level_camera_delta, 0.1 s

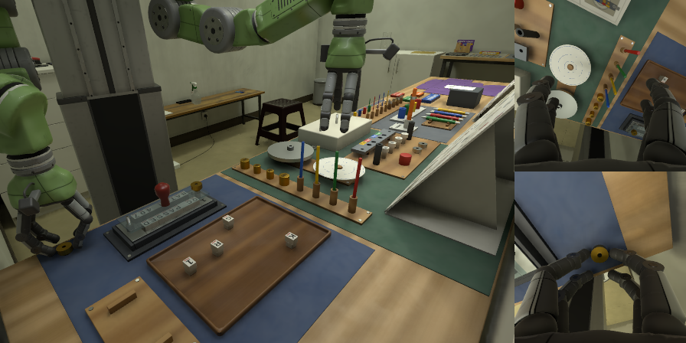R -372 352 431, -1 100 0, -91 -1 -40, 27, tips 19 -22 146, 18 21 147, -18 19 146, -18 -19 146. L 169 177 600, 0 100 0, -39 0 -92, 126, tips 18 74 147, 18 -74 147, -18 -74 147, -18 74 147. Base. Camera 1172, -1 45 89, 100 3 0

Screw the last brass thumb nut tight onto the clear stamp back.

R500501501500500499501t500500500i500500500m500502500r500498500 L500500500500500500500 B500500500
